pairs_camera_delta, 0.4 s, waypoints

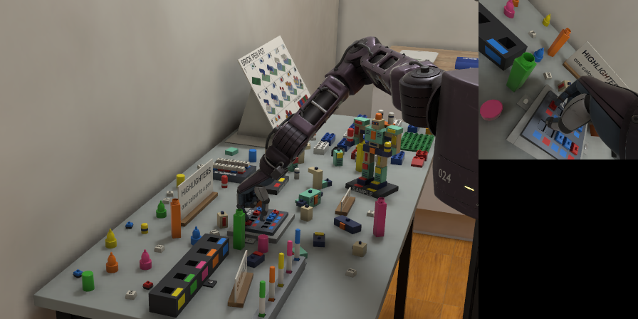R 34 129 1665, 10 95 31, -93 -2 37, 14, tips 13 20 104, 13 58 106, 5 36 62, -8 34 56, -18 33 50. Base. Camera 1519, 1 -94 -35

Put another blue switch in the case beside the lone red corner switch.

position x=-35 y=-46 z=+9 rotation rx=+5.2 ry=-1.7 rz=+4.8 grip=+1 thumb thumb_x=+0 thumb_y=+0 thumb_z=+0 index index_x=+0 index_y=+1 index_z=+0 middle middle_x=+0 middle_y=+0 middle_z=+0 ring ring_x=+0 ring_y=+0 ring_z=+0 little little_x=+0 little_y=+0 little_z=+0 | base forward=+0 left=+0 turn_left=+0.0
